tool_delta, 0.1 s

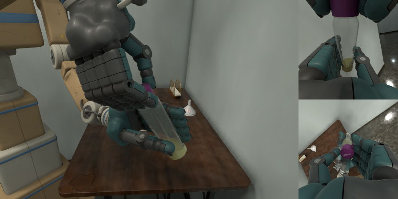R -20 128 342, 49 87 8, -44 33 -84, 40, tips 0 -39 181, 43 26 184, 14 26 184, -14 26 184, -43 26 184. L 45 241 352, 79 -12 -60, -52 37 -77, 42, tips 0 31 195, 43 -36 198, 14 -37 198, -14 -37 198, -43 -36 198. Camera 459, 1 40 92, 100 -2 0

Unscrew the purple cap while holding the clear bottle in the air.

R500500500500500481496t500502500i500496499m500500499r500500499l500496499 L500500500500500500485t500398439i500564480m500564481r500564481l500564480
